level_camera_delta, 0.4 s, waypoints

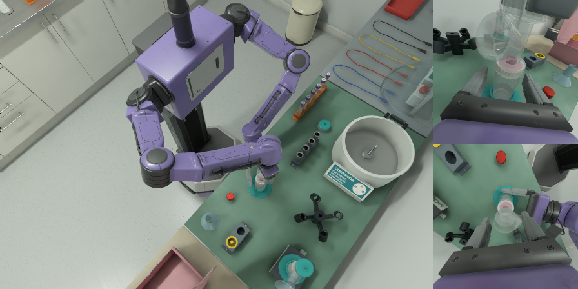R 105 1015 347, 1 100 0, -41 0 91, 66. L 104 1131 344, 14 25 -96, -99 0 -14, 76. Base. Camera 1202, -6 91 42, 100 7 0

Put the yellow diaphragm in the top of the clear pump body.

R498479498499498500500 L497492522500499500500 B500500500
